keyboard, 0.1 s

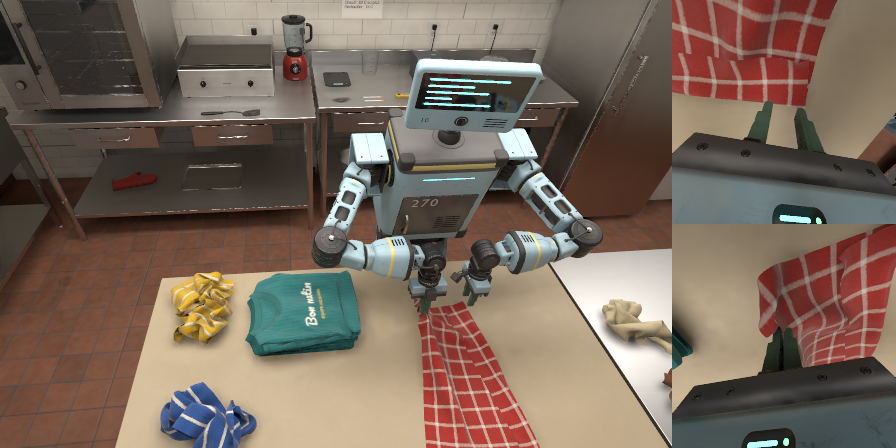R 316 1084 805, 3 99 -16, 99 -1 12, 2. L 475 1087 859, 0 100 -1, -11 1 99, 32. Base. Camera 2004, 2 67 75, 100 -3 0

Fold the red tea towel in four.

R> a1 r9 w4 k1 x2
